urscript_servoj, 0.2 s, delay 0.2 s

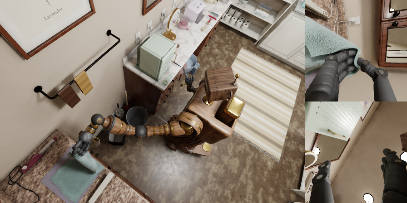R joints -40 16 136 13 58 -46, 314 -254 932, 44 9 90, -75 58 31, 126, tips 0 -75 145, 23 74 147, 0 74 147, -23 74 147. L joints 71 41 58 -52 -82 -146, 547 832 1114, -13 98 -18, 15 20 97, 3, tips 0 9 144, 23 -8 146, 0 -11 147, -23 -8 146. Torso joints 495. Camera 197 712 2105, 16 -40 -90, -82 -56 10
servoj([-0.6895, 0.2812, 2.3751, 0.2190, 1.0183, -0.8101]) # right
rq_move(0) # right
set_thumb([0.000, -0.075, 0.145]) # right
set_index([0.023, 0.074, 0.147]) # right
set_middle([0.000, 0.074, 0.147]) # right
set_ring([-0.023, 0.074, 0.147]) # right
servoj([1.2403, 0.7079, 1.0117, -0.9078, -1.4357, -2.5418]) # left
rq_move(249) # left
set_thumb([0.000, 0.009, 0.144]) # left
set_index([0.023, -0.008, 0.146]) # left
set_middle([0.000, -0.011, 0.147]) # left
set_ring([-0.023, -0.008, 0.146]) # left
set_torso([0.495])

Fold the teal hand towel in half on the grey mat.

rq_move(255) # left
set_middle([0.000, -0.009, 0.146]) # left
set_ring([-0.023, -0.007, 0.146]) # left
